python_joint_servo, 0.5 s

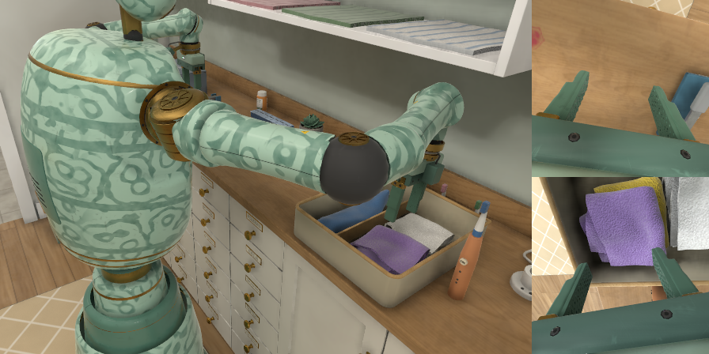R joints 119 78 -107 98 -127 124 -118, 424 -472 151, -15 -1 -99, 98 9 -15, 70. L joints 96 80 -76 119 138 -123 82, 401 387 166, 0 -1 -100, 1 100 -1, 70. Torso joints 280. Base. Camera -200 -855 600, 52 70 -49, 81 -58 3
right.servo_j([2.080, 1.354, -1.864, 1.711, -2.208, 2.164, -2.065])
right.gripper.move(0.070)
left.servo_j([1.677, 1.401, -1.324, 2.078, 2.403, -2.150, 1.423])
left.gripper.move(0.070)
torso.move(0.280)
base.move(0.000, 0.000, 0.000)

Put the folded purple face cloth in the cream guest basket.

right.servo_j([2.192, 1.685, -1.774, 2.015, -2.367, 2.344, -2.115])
right.gripper.move(0.085)
